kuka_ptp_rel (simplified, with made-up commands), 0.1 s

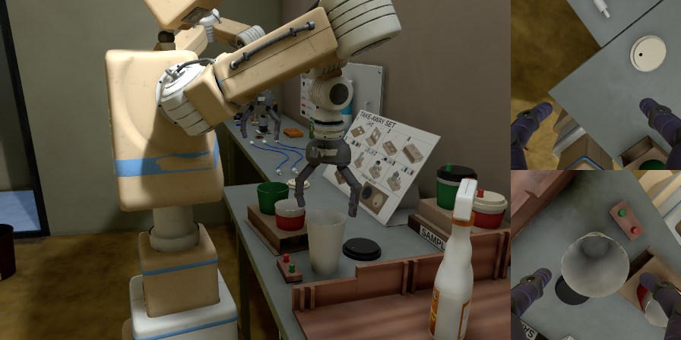R joints 126 42 -117 136 -70 16 50, 290 -266 150, 0 0 -100, -66 75 0, 95, tips 0 -56 146, 0 56 147. L joints 132 41 -123 122 -70 23 -55, 340 288 180, 0 0 -100, 75 -66 0, 94, tips 0 56 146, 0 -55 147. Torso joints 477. Base. Camera -100 -984 487, 30 90 -30, 95 -32 -2

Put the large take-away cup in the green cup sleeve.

R: PTP_REL {A1 -1.36, A2 -0.07, A3 -0.46, A4 -0.03, A5 0.30, A6 -1.66, A7 -0.10}
R: GRIP(80.9)
R: SET_thumb({thumb_x 0.0, thumb_y 6.6, thumb_z 0.0})
R: SET_index({index_x 0.0, index_y -6.2, index_z 0.0})
